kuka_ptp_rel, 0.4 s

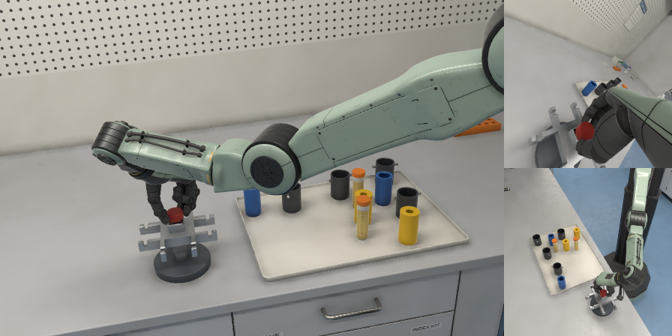R joints -16 54 40 -36 -106 104, 757 69 1054, 0 0 -100, -8 -100 0, 32, tips 19 30 148, 31 81 150, 7 80 149, -14 52 68. Torso joints 786. Base. Camera -63 707 1686, 59 -66 -46, -77 -63 -7

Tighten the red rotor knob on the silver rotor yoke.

PTP_REL {A1 -0.17, A2 -8.73, A3 17.32, A4 -1.97, A5 3.67, A6 -19.60}
GRIP(35.8)
SET_thumb({thumb_x -0.3, thumb_y -5.7, thumb_z 0.3})
SET_index({index_x 0.5, index_y 4.9, index_z 0.7})
SET_middle({middle_x -0.1, middle_y 4.2, middle_z 0.8})
